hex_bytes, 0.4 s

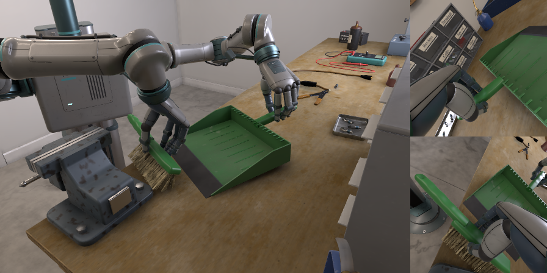R -119 344 562, -35 92 -17, 68 38 63, 31, tips 15 20 122, 21 67 123, 4 65 123, -13 63 119, -28 62 108. L 171 325 673, 10 99 -2, -35 6 94, 17, tips 15 -30 122, 21 -62 123, 4 -61 123, -12 -58 120, -27 -59 108. Camera 395, -2 50 87, 100 3 0

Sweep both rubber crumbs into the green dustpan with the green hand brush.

7A496677B7DB84C8B8D3A800800800800800800800800800800800800800800800800800800800800800FA9800800800800800800800800800800800800800800800
